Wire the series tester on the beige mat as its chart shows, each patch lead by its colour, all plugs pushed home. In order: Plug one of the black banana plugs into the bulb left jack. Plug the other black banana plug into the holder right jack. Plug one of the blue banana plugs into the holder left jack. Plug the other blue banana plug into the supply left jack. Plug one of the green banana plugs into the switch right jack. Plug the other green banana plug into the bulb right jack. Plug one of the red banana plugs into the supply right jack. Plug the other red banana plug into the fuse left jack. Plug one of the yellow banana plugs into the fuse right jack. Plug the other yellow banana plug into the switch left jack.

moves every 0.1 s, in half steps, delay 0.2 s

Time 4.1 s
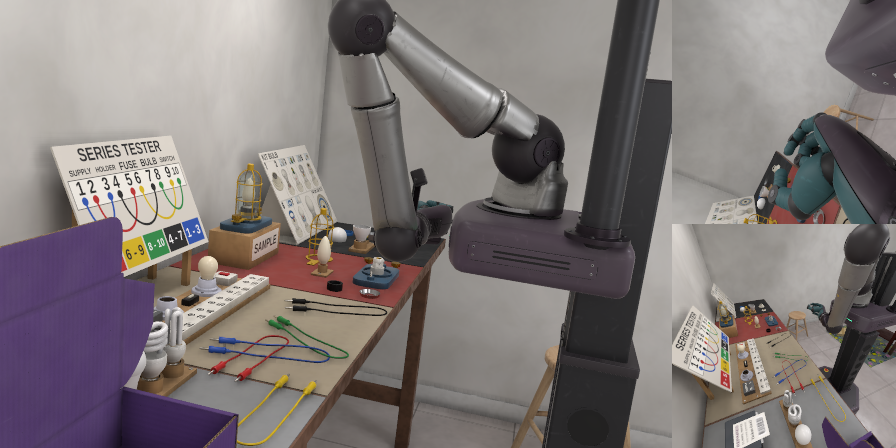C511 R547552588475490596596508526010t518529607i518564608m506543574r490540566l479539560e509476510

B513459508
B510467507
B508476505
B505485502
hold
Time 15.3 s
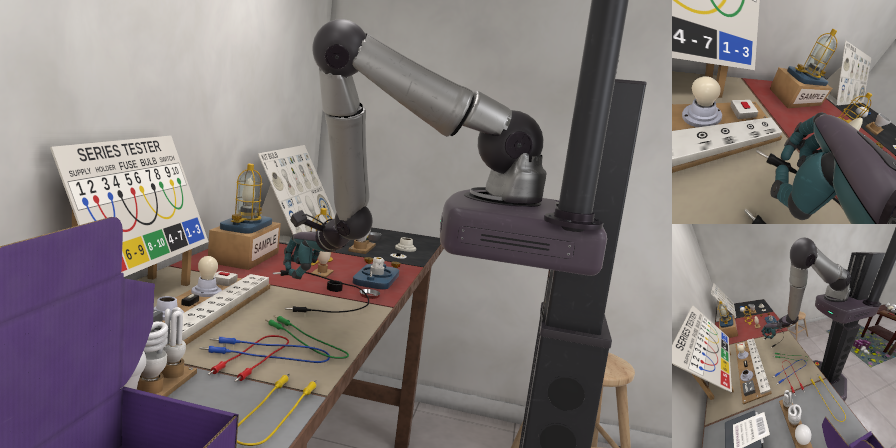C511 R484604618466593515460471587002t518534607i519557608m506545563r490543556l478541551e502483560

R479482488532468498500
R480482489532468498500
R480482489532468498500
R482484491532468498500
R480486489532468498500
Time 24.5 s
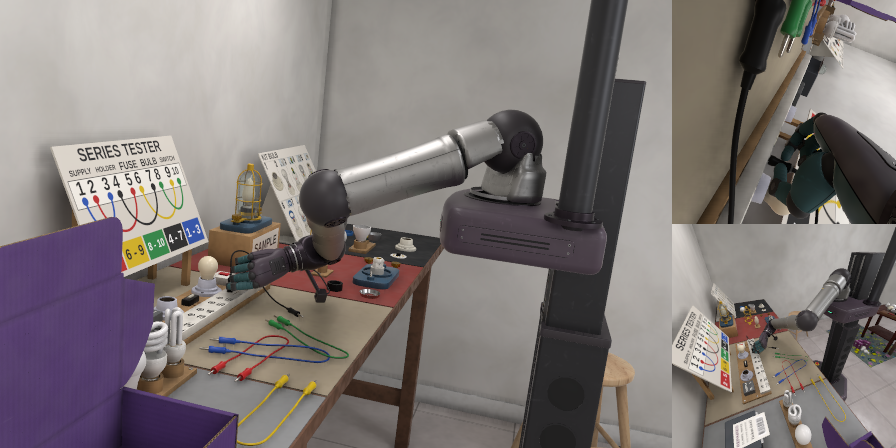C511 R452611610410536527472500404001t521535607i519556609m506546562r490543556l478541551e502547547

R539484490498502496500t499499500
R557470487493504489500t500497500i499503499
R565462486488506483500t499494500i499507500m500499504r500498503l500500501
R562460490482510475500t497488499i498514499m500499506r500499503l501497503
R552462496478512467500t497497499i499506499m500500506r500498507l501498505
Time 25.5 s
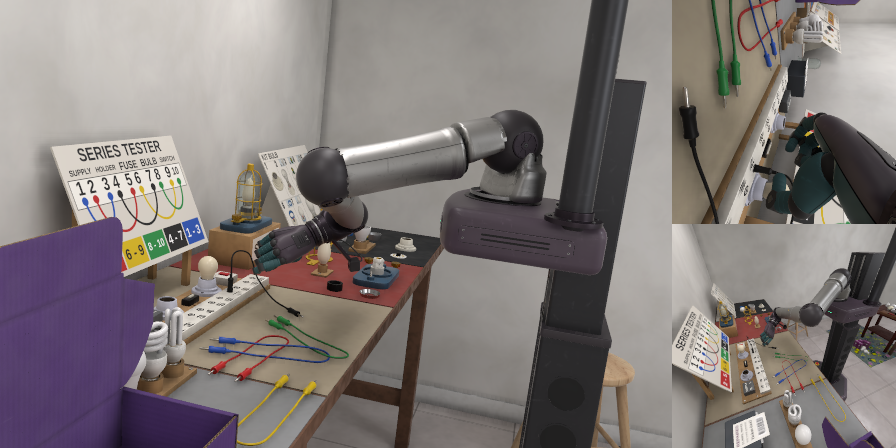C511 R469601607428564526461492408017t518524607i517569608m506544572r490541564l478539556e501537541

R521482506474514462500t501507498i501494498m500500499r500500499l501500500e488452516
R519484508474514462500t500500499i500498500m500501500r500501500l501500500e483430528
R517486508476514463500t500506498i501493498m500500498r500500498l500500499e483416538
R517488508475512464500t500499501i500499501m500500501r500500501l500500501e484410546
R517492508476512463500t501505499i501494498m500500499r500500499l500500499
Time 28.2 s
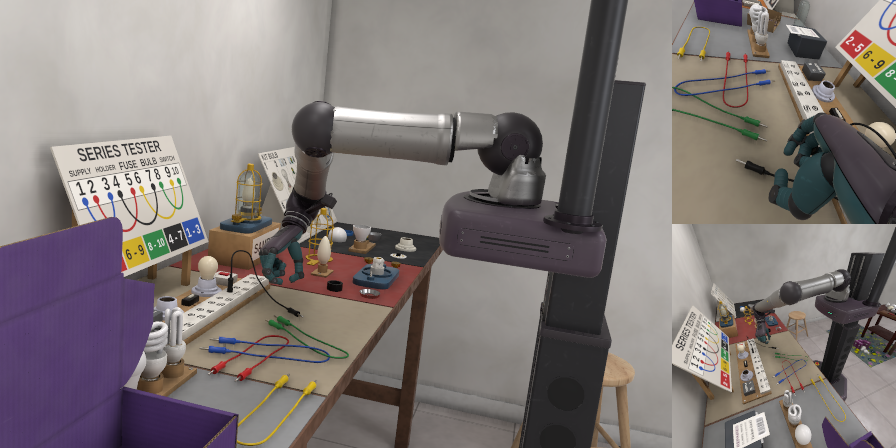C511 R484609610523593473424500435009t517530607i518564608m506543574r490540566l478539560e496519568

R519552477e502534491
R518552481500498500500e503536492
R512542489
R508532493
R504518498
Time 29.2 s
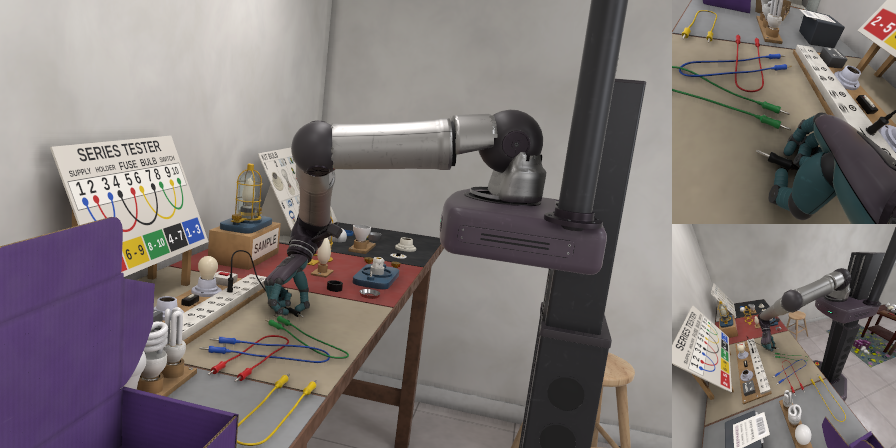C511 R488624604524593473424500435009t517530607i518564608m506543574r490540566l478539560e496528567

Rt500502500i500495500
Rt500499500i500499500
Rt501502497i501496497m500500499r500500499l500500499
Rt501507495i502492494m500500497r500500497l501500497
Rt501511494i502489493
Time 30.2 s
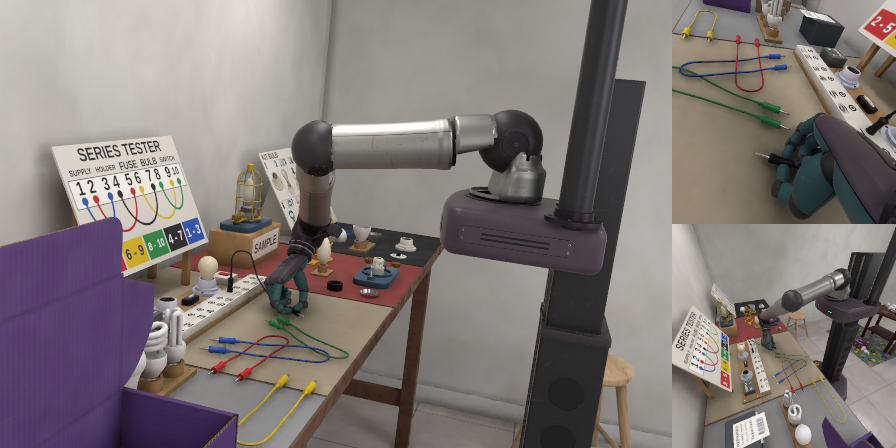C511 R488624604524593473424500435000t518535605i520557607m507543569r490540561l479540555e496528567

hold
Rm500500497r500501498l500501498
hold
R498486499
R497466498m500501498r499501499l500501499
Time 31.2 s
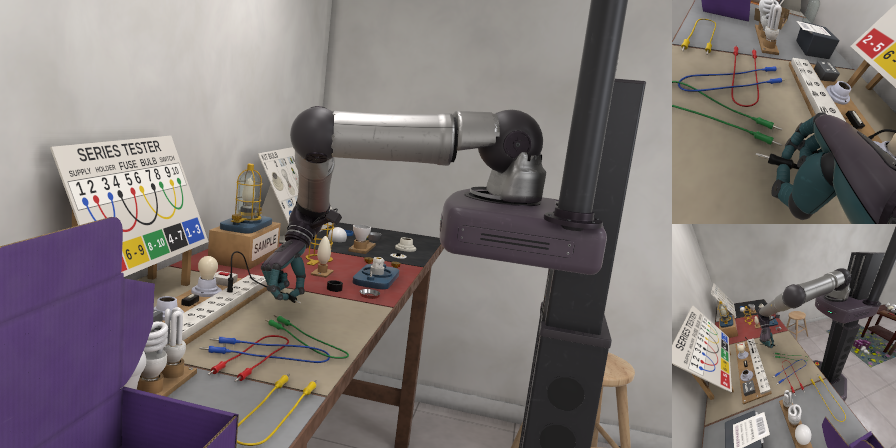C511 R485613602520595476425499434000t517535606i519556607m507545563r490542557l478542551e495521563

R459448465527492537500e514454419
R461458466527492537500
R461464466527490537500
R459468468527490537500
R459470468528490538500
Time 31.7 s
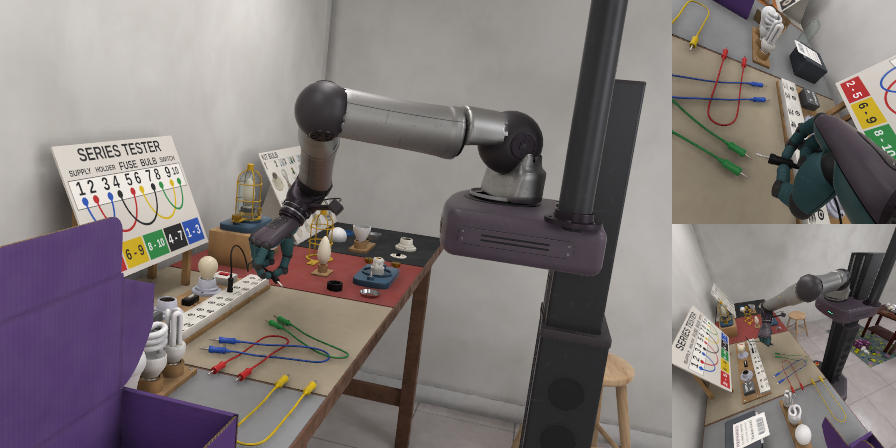C511 R475601595495600496430494429001t517535606i519556607m507545563r490542556l478542551e498510545

R459476468528490538500
R461478469530490537500e525496433
R461484469528490535500e526506436
R461486472528492535500
R463492473527492537500
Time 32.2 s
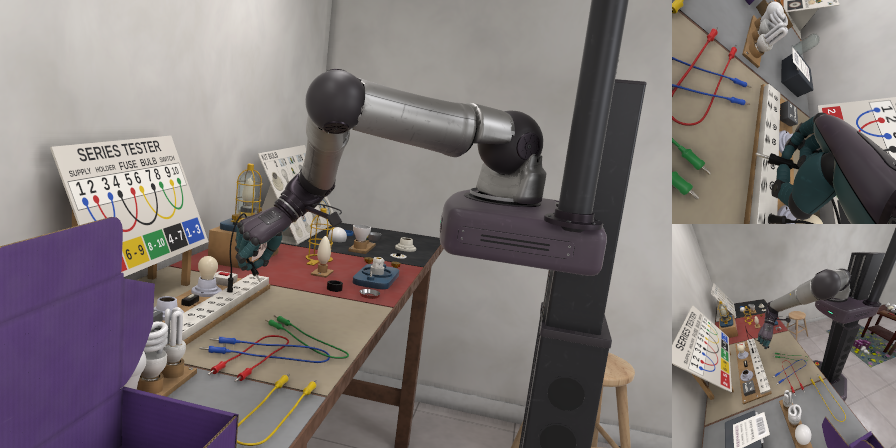C511 R464595588467593516438492422001t517535606i519556607m507545563r490542556l478542551e503505530

R463494476528490538500
R467498477528490538500
R468500479528490538500
R469504481527490537500e519550464
R470508483527490537500
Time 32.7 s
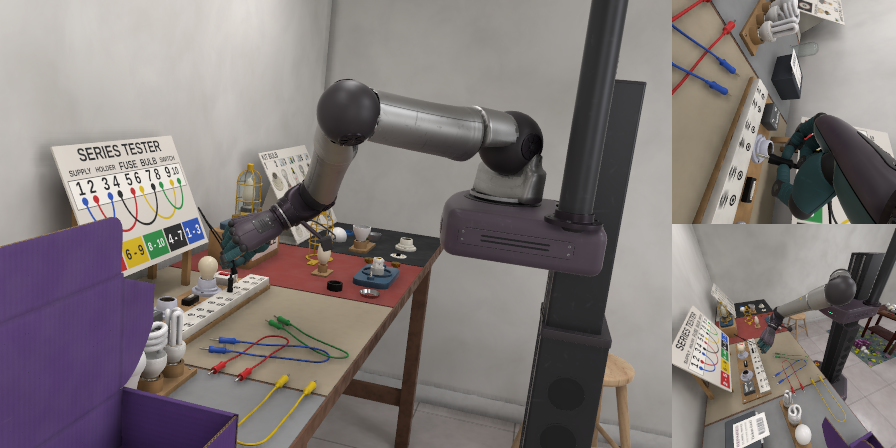C511 R455593583442575531446493416001t517535606i519556607m507545563r490542556l478542551e508508519

R471512485528490538500
R473516486528492538500
R470526486527492534500
R466538488523492529500
R472546493515494520500
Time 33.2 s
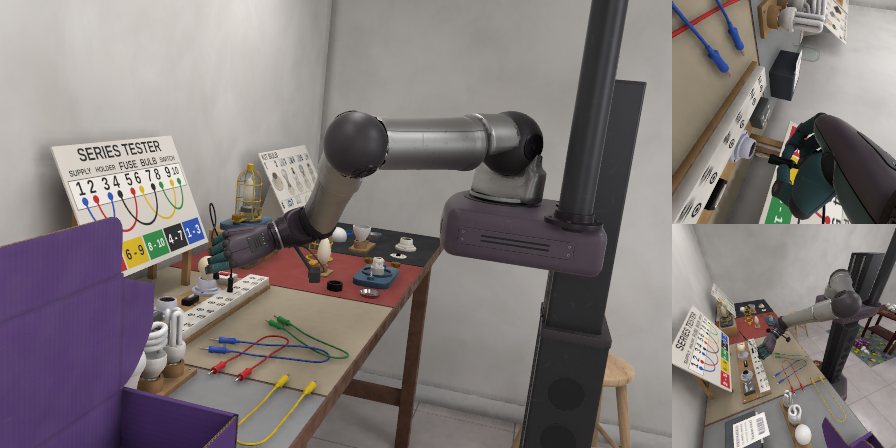C511 R447595579422549539454497411001t517535606i519556607m507545563r490542556l478542551e511520513

R481548498507498511500
R492536501
hold
hold
hold
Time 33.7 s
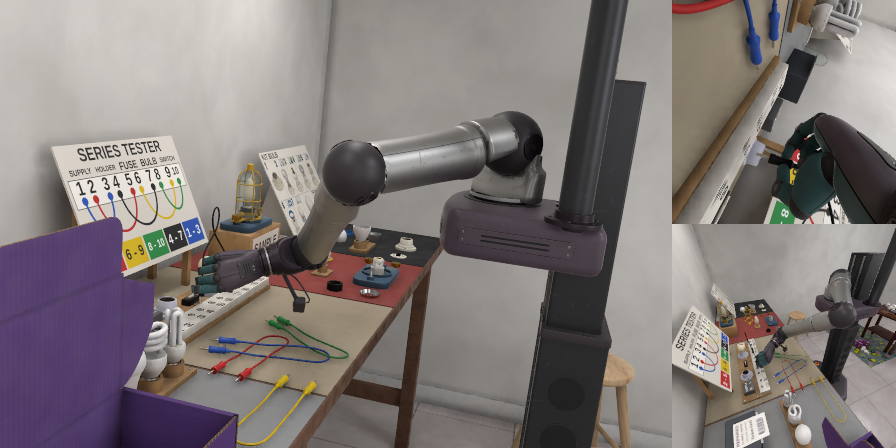C511 R441604578416536541456500410001t517535606i519556607m507545563r490542556l478542551e512531513

hold
hold
R502498501
hold
Rt503512494r500501500
R502498501
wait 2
R502500504
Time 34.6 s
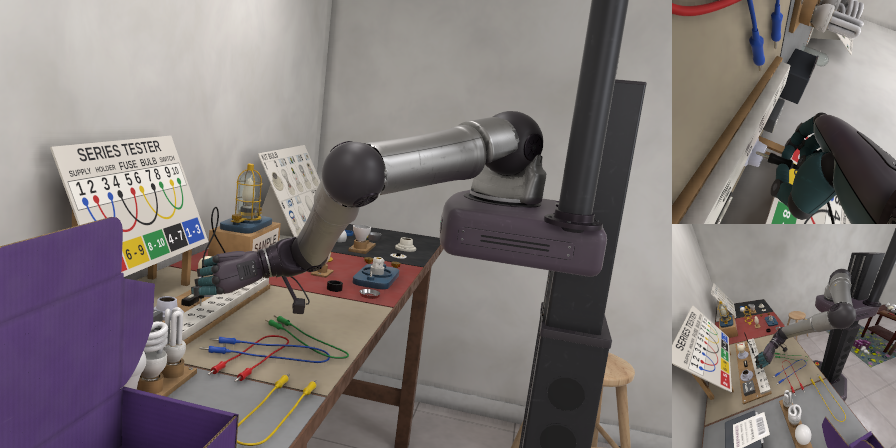C511 R441604578416536541456500410001t518535606i519556607m507545563r490543556l478542551e512531514

R502504504
R502508504
R503508502
R503510502
R503510502
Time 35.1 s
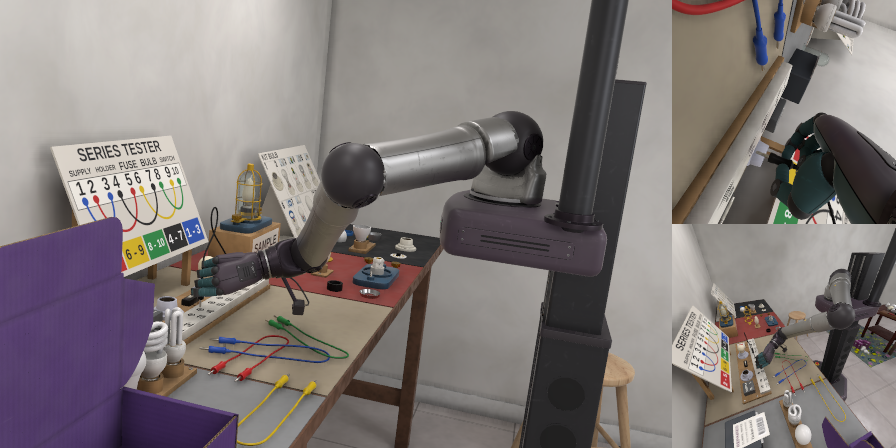C511 R441605578416536541456500410001t518535606i519556607m507545563r490543556l478542551e512532514

hold
hold
hold
R500506503t502514492i503487492
R499512504t502515491i503486491
R502516504t501516491i503484491
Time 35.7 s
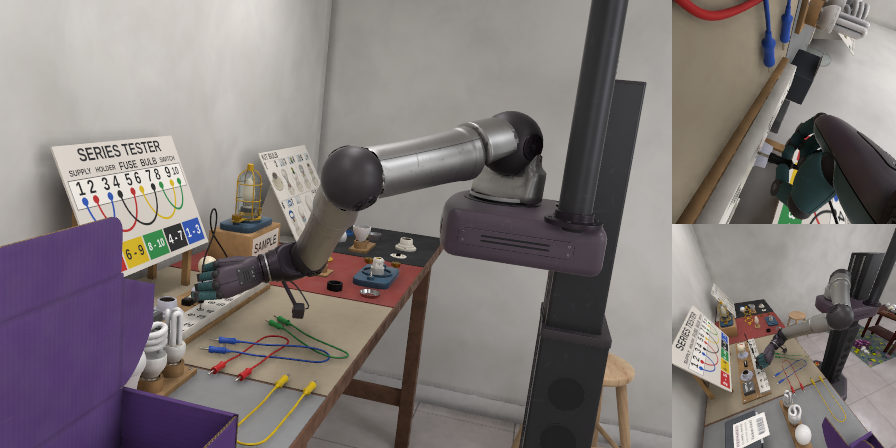C511 R441607579416536541456500410001t518535606i519556607m507545563r490543556l478542551e511533515

R503516502
R505518504t502516492
R505514504t502516491i503484490
R506514505e504516501
R505516504
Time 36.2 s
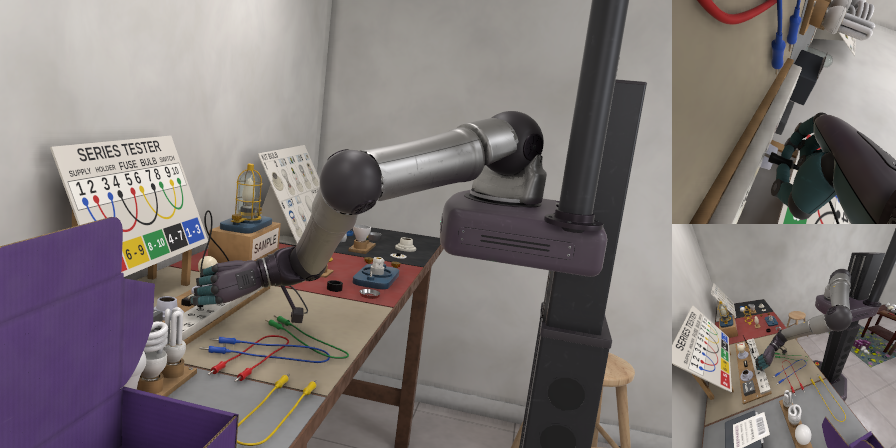C511 R441609579416536541456500410000t518536606i519556608m507545563r490543556l478542551e511535516

R505518504
R505518504
R506512505
R508510506
R505510504
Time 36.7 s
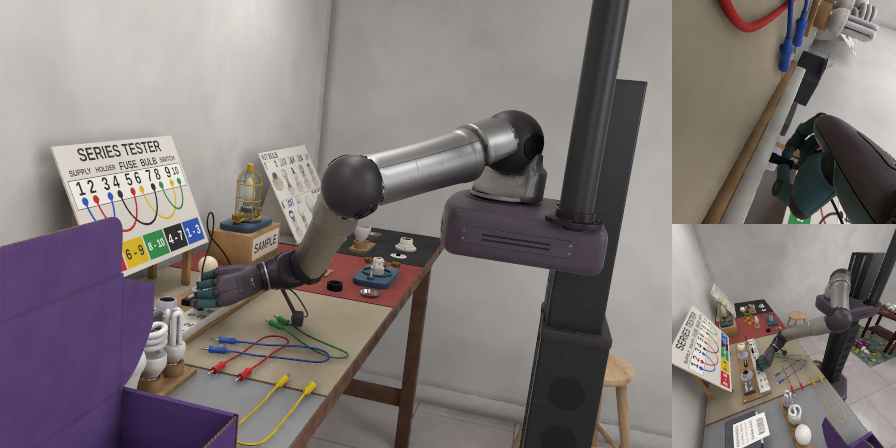C511 R441611579416536540457499410000t517536605i519556608m507545563r490543556l478542551e511537516

R504510501
R502506501
R502502501
R502498501
R500494503
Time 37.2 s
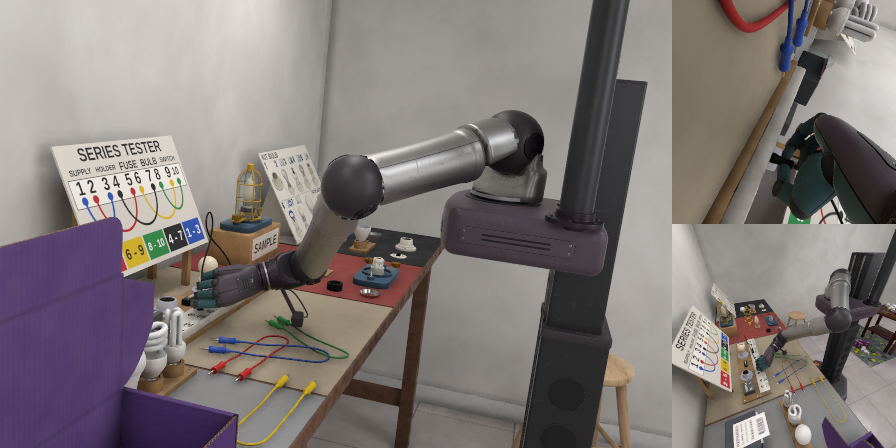C511 R441611579416536541456499410000t517536605i519556608m507545563r490543556l478542551e511537516

hold
hold
hold
hold
hold
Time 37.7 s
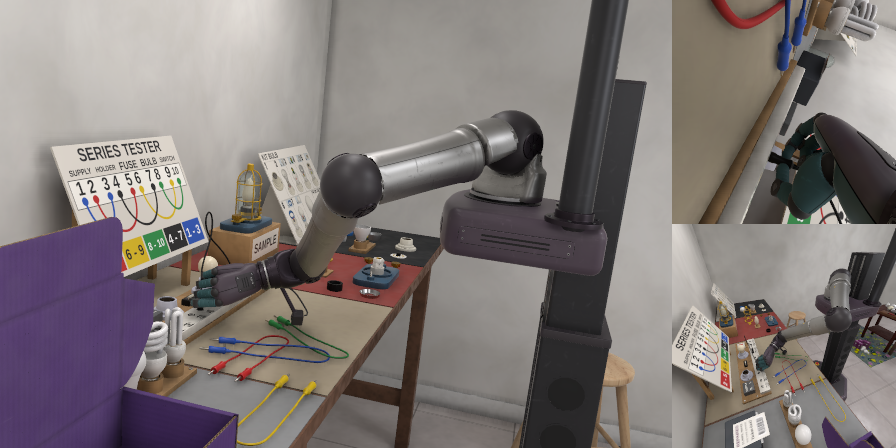C511 R441611579416536541456500410000t518535606i519556608m507545563r490543556l478542551e511536516

Rt501515492i503485490
R502498501t501508497i502492496
R504498498t500499500i500499500
R517492491t500497500i499502500
R534484483497502500500t500500499i499500500
R548474475490510503500t500498500i500502499
R554470471483518505500t499494500i499507499m500499503r500499502l500499502
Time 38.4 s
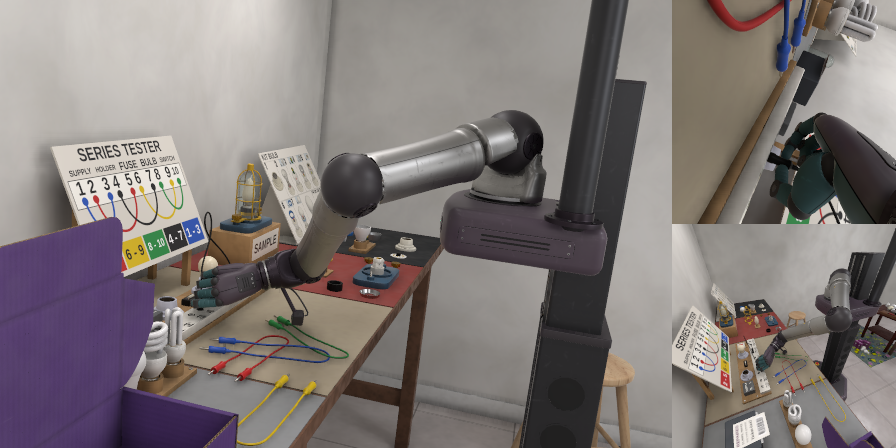C511 R441610579416536541456500410003t519533606i519558609m507545563r490543556l478542551e512536515

R549472470475524506500t498491500i498513500m500498507r500497504l501498503
R541474474471528508500t499497500i499506500m500498507r500498506l501498505
R533478478468532508500t499495500i499507500m500500506r500499505l500500504
R527480483468534508500t500499501i500501500m500500505r500500504l500500502
R522482485468534508500l500500502
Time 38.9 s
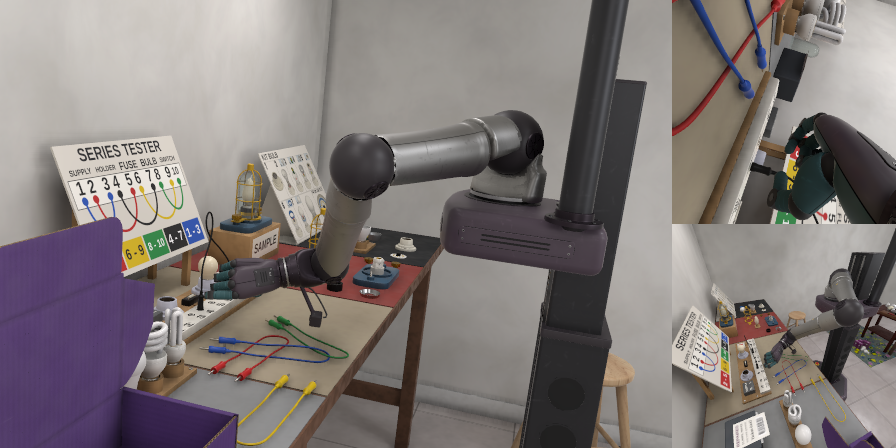C511 R451605573421539546445487417015t517526606i517568608m507543569r490540560l479540554e514526509

R520484485468532508500t501505500i501495500r500500503l501499503e505452494
R517486485468532508500t500502499i500498499e504454498
R516486487468532508500t500507498i501494498m500500498r500500499l501500500
R516486487467532509500t499500499i500498499m500501500r499500500l500500501
R517486488467534509500t500506498i501493498m500500498r500500498l500500499
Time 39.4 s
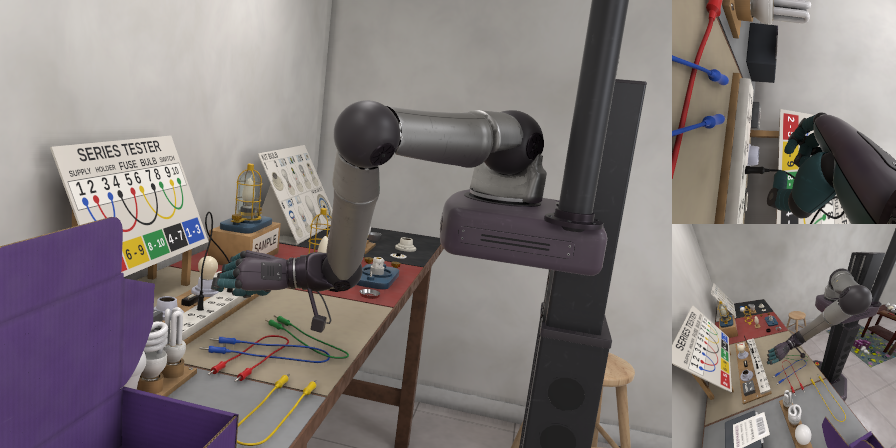C511 R457601569431548554428465439012t518527606i518566607m507543574r490540566l479539559e515514508

R517488488468534508500t500498501i500499501m500500501r500500501l500500501
R516488490468534508500t501505499i501494499m500500499r500500499l500500499
R513490490468532508500t500498502i499503502m500500502r500500501l500500501
R513490490468532508500r500500501
R513490490467532507500
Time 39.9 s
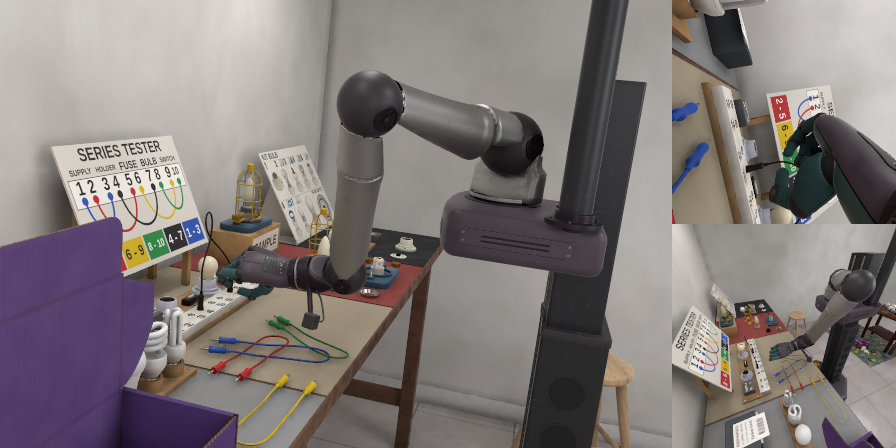C511 R460599566442558557419449470006t517531605i518561606m507543573r490540565l479539559e515503510

R513490490467532507500
R513492490468532508500
R512492492468532508500
R512494492468534508500
R512494492468534508500
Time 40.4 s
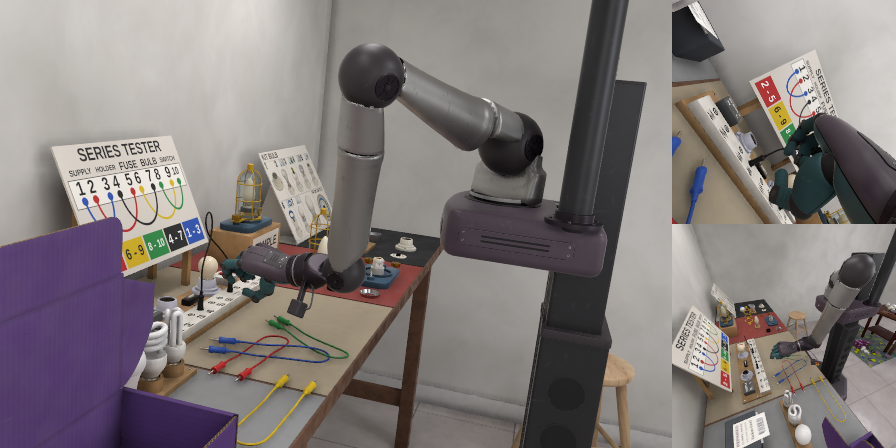C511 R463598564452569554419441504009t517530607i518564608m507543574r490540566l478539560e515493514

R512496492468534508500
R512496492468532508500
R509496492468532508500
R511498493467532507500
R509500495467532507500
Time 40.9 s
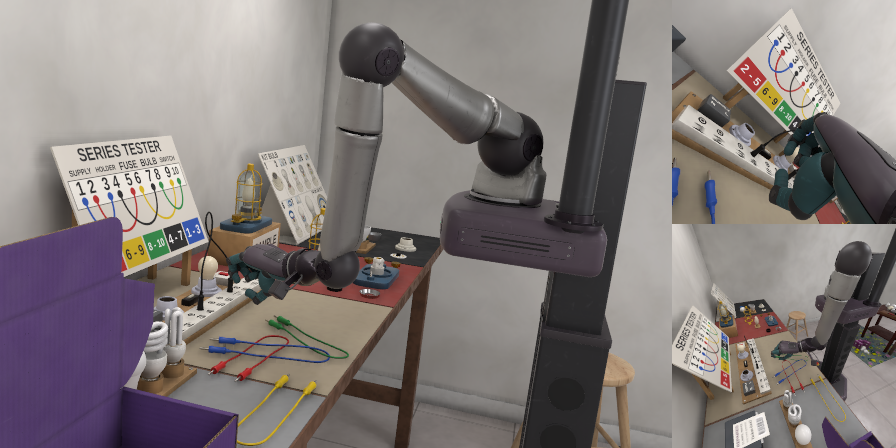C511 R465597561461579547428441538009t517530607i518564608m507543574r490540566l478539560e514486519

R509502495467532507500
R509502495468532508500
R509502495468534508500
R509502495468534508500
R508504496468534508500
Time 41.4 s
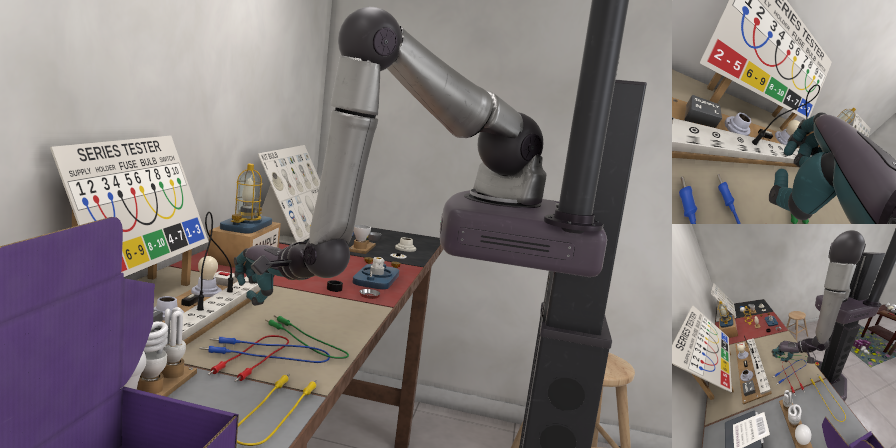C511 R467598559466587535445451568009t517530607i518564608m507543574r490540566l478539560e513480525

R508506496468532508500
R508506496468532508500
R508508496467532507500
R508510496465532508500
R508512496467532509500
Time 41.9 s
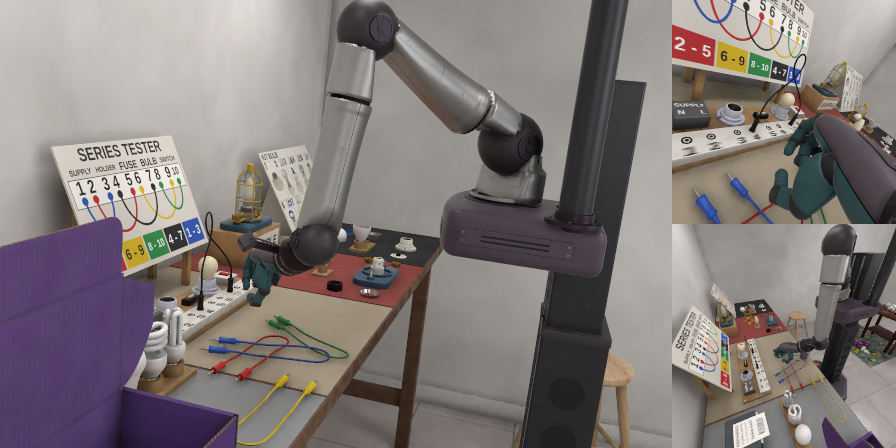C511 R469600557468592522467468589009t517530607i518564608m507543574r490540566l478539560e512476532

R508516496468532508500
R507520498471530508500
R505526497473526504500
R504532498479518504500
R501534498488512503500
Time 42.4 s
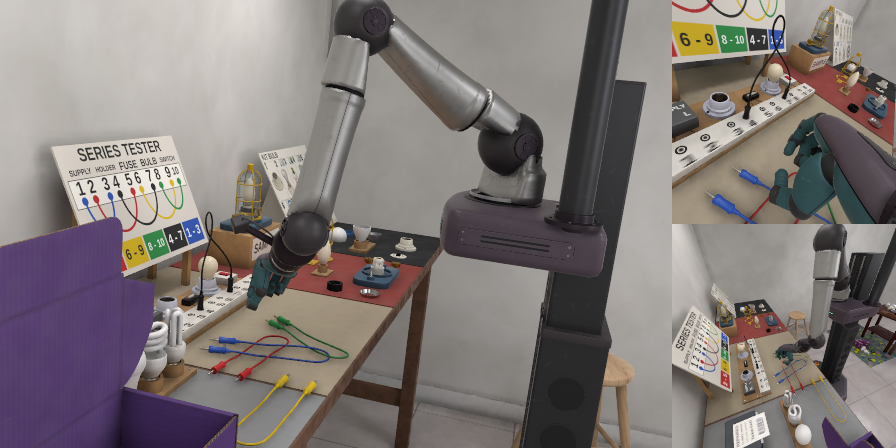C511 R470603556466594507492490599009t517530607i518564608m507543574r490540566l478539560e510474540

R500526500493506502500
hold
hold
hold
R493508502e495512491
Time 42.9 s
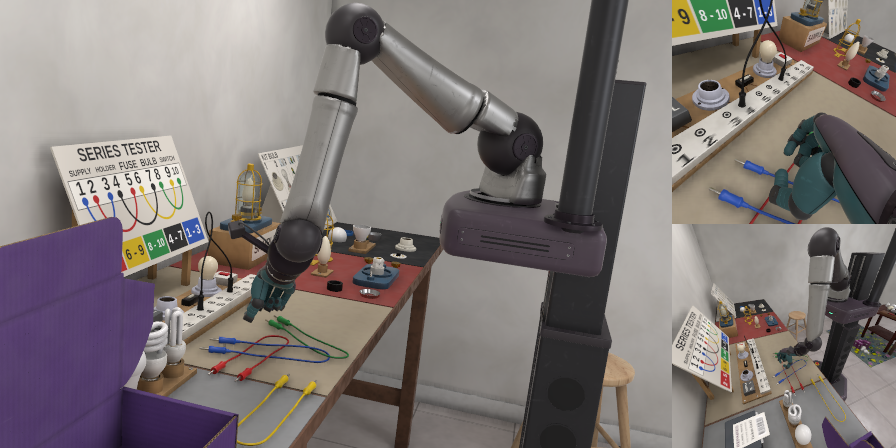C511 R470609555464593501501500600009t517530607i518564608m507543574r490540566l478539560e508477542

R483522502
R473538502500498500500
R470548502
R472552500500498500500
R479550501500498500500
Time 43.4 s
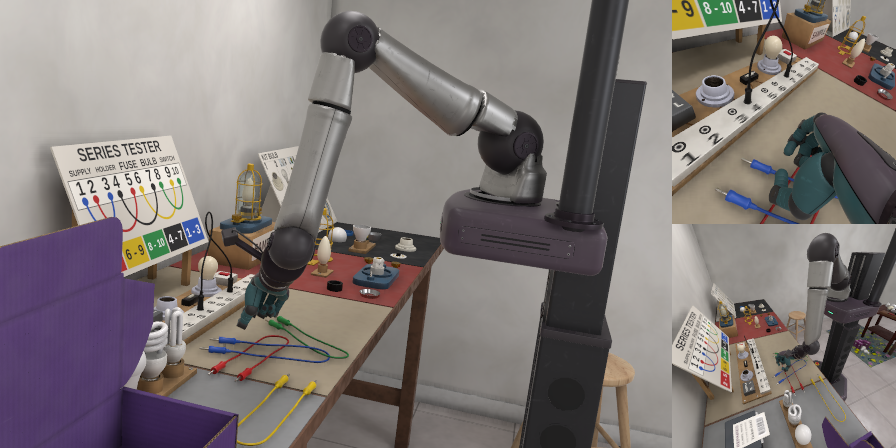C511 R466614555464593500501500600009t517530607i518564608m507543574r490540566l478539560e506481541

R487540500
R494530501
R499516502
hold
hold
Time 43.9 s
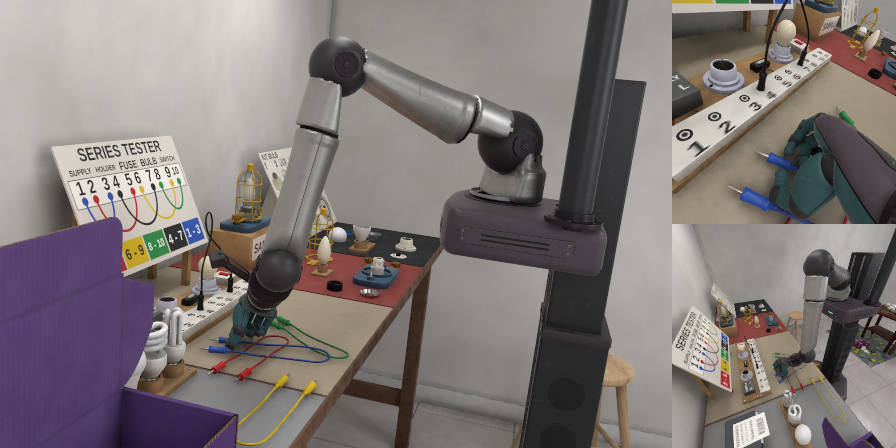C511 R462623555464593500500500600009t517530607i518564608m507543574r490540566l478539560e502491541

Rt500505500i500495500
hold
Ri501495500
Rt500502500i501495500
Ri500497500
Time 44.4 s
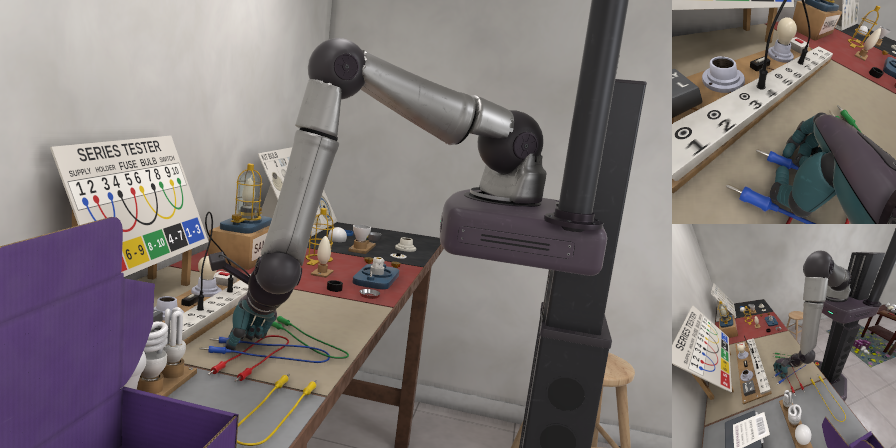C511 R462624555464593500500500600003t517534606i518560608m507543574r490540566l478539560e502492541

Rt501501498i501496498m500500499r500500499l500500499
Rt501507495i501492494m500500497r500500497l501500497
Rt501509494i502491493
Rt501505498i501496498m500500497r500500497l501501497
Ri501495499m500500497r500500497l501500497
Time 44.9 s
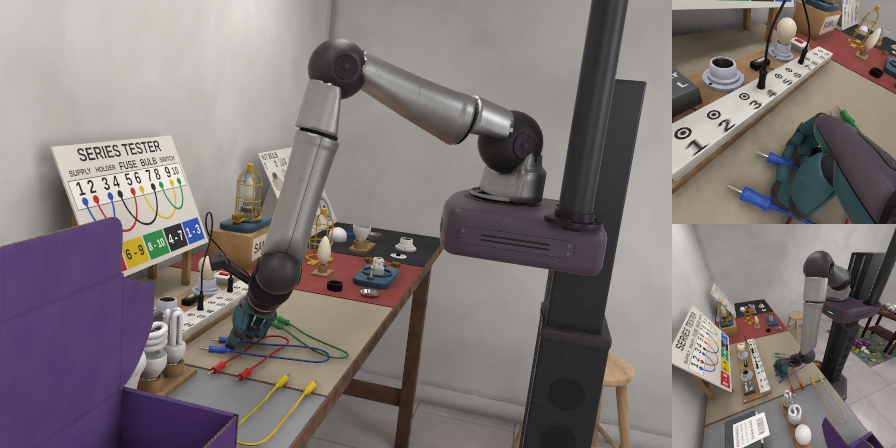C511 R462624555464593500500500600000t518534605i519557607m507543572r490540564l479539558e502492541

Rt500505499m500500497l500500498
Rm500500497r500500497l500500498
Rt500505498m500500497l500500498
Rm500500497r500501497l500501498
hold
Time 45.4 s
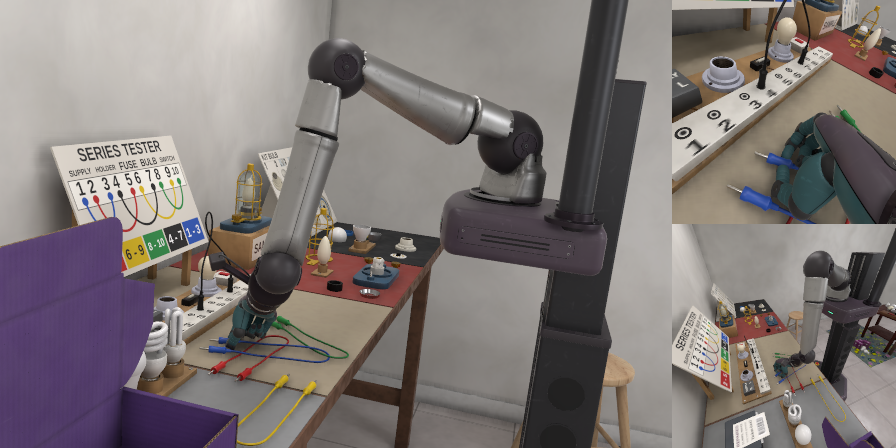C511 R462624555464593500500500600001t517534606i519557608m507543568r490540560l479540554e502492541

Rm500500497r500501498l500501498
R503490500
R504474501
R508450499m500502499r499501499l500501499
R514426496500498500500
R520406491501496498500
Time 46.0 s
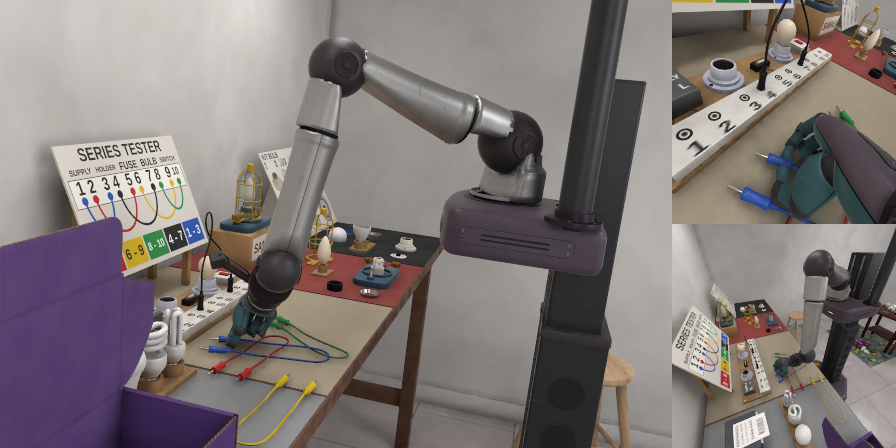C511 R462622555464593500500500600001t517534606i519557608m507543563r490541557l478541551e502491541

R530394488501490496500
R537390486503482492500i501494497r500501500
R541390484504474488500t501507496i501493496
R543390481507470485500t501509496i501492496
R546390481505468484500t502510495i502491495e578402521
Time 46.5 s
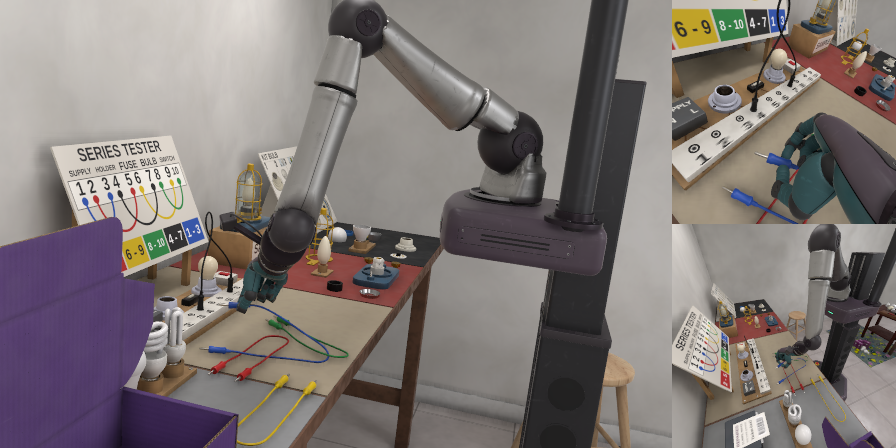C511 R467603553466594499494499600002t517534606i519557608m507545563r490542556l478542551e510472544

R547390479505466484500t502511494i502490494
R549392480505466484500t502512494i502488493
R547392479507468485500
R546392481507468485500i502489494
R545390479507468485500
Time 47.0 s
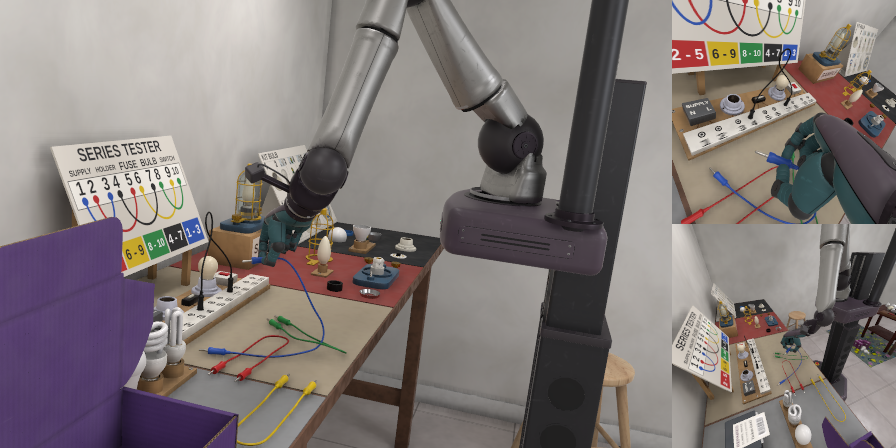C511 R477579548478598496470497595001t518535606i519556607m507545563r490543556l478542551e528450549

R543388481505468484500
R542388482505470484500
R538386484505470484500
R535386485506472487500
R530384485504474488500
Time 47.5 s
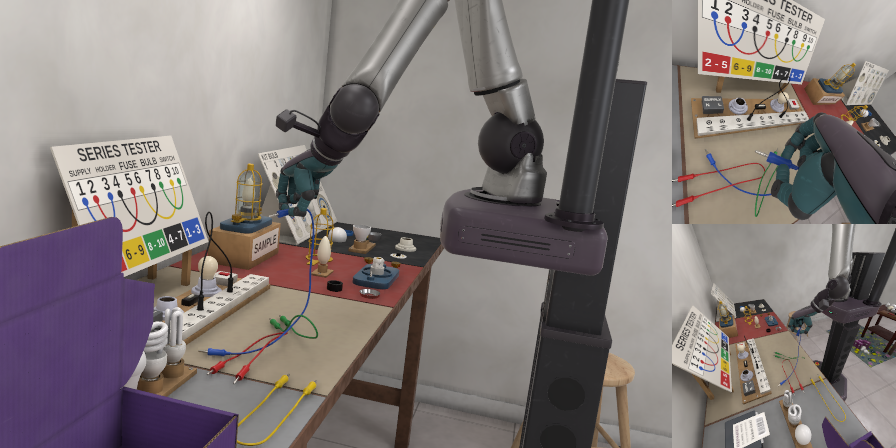C511 R487555544490599497448497585001t518535606i519556607m507545563r490543556l478542551e552435557

R526386487503478490500
R519388492503484492500
R514398496
R508416499500496497500t502511495i502490495
R506440499t501506497i501494497r500501499
